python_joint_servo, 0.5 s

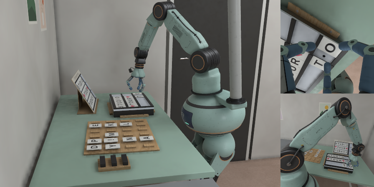R joints 61 38 103 22 34 103, 254 -447 82, 12 0 -99, -99 3 -12, 57, tips 0 -36 138, 31 18 138, -33 19 138. Torso joints 290. Base. Camera 612 1329 541, -20 -94 -26, -98 21 0
arm.servo_j([1.071, 0.671, 1.795, 0.382, 0.591, 1.794])
arm.gripper.move(0.057)
arm.move_thumb(0.000, -0.036, 0.138)
arm.move_index(0.031, 0.018, 0.138)
arm.move_middle(-0.033, 0.019, 0.138)
torso.move(0.290)
base.move(0.000, 0.000, 0.000)

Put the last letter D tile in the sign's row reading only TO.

arm.servo_j([1.071, 0.672, 1.794, 0.382, 0.592, 1.794])
arm.gripper.move(0.048)
arm.move_thumb(0.000, -0.046, 0.146)
arm.move_index(0.021, 0.012, 0.143)
arm.move_middle(-0.021, 0.012, 0.143)
